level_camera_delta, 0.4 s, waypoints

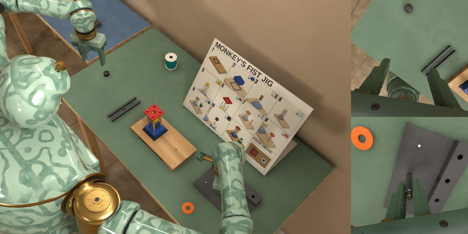R 151 1083 467, 0 100 0, 28 0 96, 12. L -292 959 907, 0 100 0, 95 0 -32, 62. Base. Camera 1158, 0 83 56, 100 -1 0

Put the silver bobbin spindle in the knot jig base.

R476469528500450501488 L500499500500500500501 B500500500
